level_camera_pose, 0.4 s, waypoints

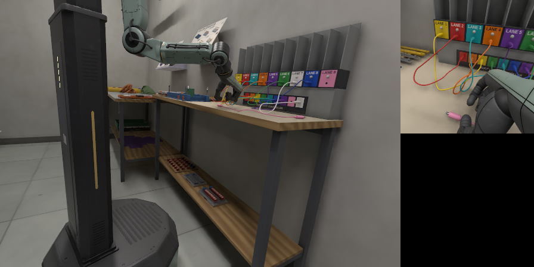R 120 54 975, -22 87 45, 89 -1 45, 10, tips 22 35 129, 24 77 131, 8 52 89, -13 49 79. Base. Camera 934, 2 23 97, 100 -7 0
R530513494478587545589499545010t500500500i500500500m500500500r500500500 B500500500

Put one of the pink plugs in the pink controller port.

R528516496478586545590500544010
